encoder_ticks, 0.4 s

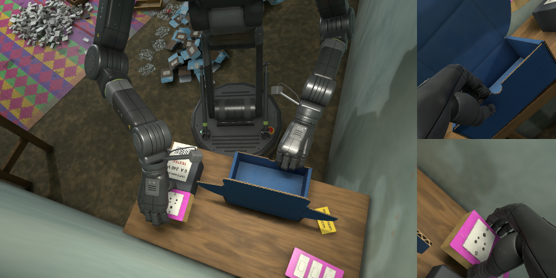R joints 52 20 -51 75 22 -74 48, 617 -149 122, 0 0 -100, 99 -14 0, 72, tips 16 -1 126, 21 87 126, 4 85 125, -13 84 122, -27 84 109. L joints 7 23 -16 107 29 -49 -8, 484 163 76, 32 -10 -94, -82 46 -33, 0, tips 15 -40 124, 20 -54 126, 3 -51 125, -13 -49 122, -27 -50 109. Torso joints 379. Base. Camera 763 60 865, -41 -13 -90, -4 99 -13
2641,2281,1471,2903,2298,1204,2592,72,16,-1,126,21,87,126,4,85,125,-13,84,122,-27,84,109,2122,2315,1862,3270,2374,1491,1954,0,15,-40,124,20,-54,126,3,-51,125,-13,-49,122,-27,-50,109,379,0,0,2048

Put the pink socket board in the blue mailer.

2545,2434,1509,3182,2338,1120,2616,57,14,13,127,21,82,126,4,78,124,-13,80,122,-27,85,109,2185,2240,1823,3207,2334,1475,1940,0,15,-56,118,20,-44,121,4,-48,123,-12,-46,120,-27,-50,109,380,0,0,2048
